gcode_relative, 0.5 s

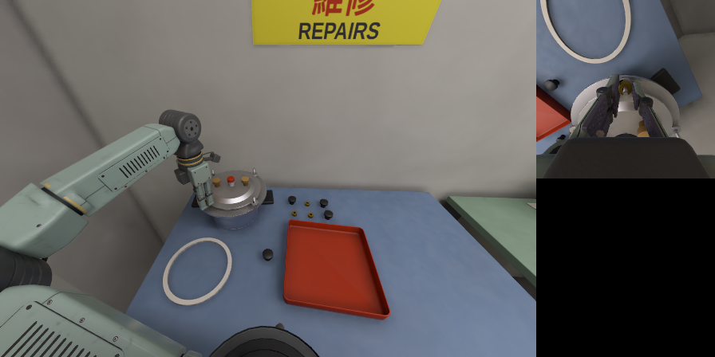R 663 184 154, 0 0 -100, 70 72 0, 20. Base. Camera 242 -4 561, 79 -4 -61, -5 -100 0

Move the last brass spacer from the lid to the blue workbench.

G91 G1 X0.2 Y0.2 Z24.8 A0.0 B0.0 C0.0 S13.9
